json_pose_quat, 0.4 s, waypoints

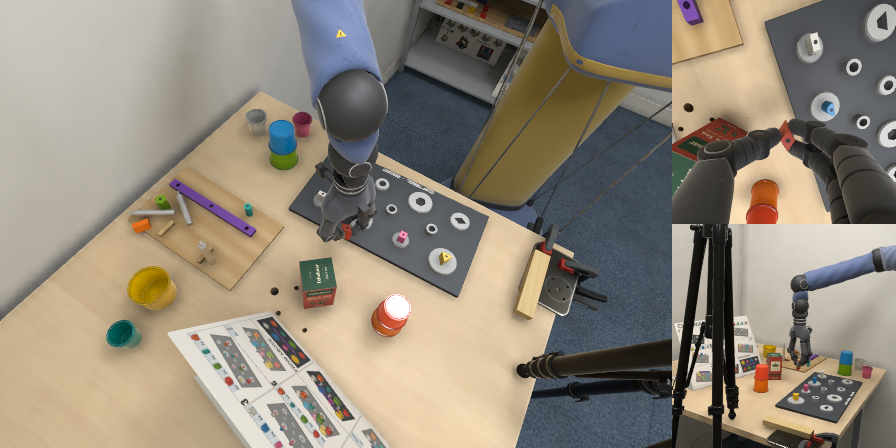R 551 -588 105, -5 4 -100, -77 64 6, 7, tips 0 -15 175, 15 14 177, -15 15 177. Base. Camera 930 -578 783, -49 -4 -87, -20 98 7
{"arm": {"position": [0.551, -0.588, 0.105], "rotation": [0.013, 0.426, -0.904, -0.028], "gripper": 0.007, "thumb": [0.000, -0.015, 0.175], "index": [0.015, 0.014, 0.177], "middle": [-0.015, 0.015, 0.177]}, "base": [0.000, 0.000, 0.000]}

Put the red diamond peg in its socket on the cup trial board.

{"arm": {"position": [0.488, -0.459, 0.106], "rotation": [0.014, 0.507, -0.861, -0.031], "gripper": 0.000, "thumb": [0.000, -0.008, 0.172], "index": [0.015, 0.008, 0.175], "middle": [-0.015, 0.009, 0.175]}}
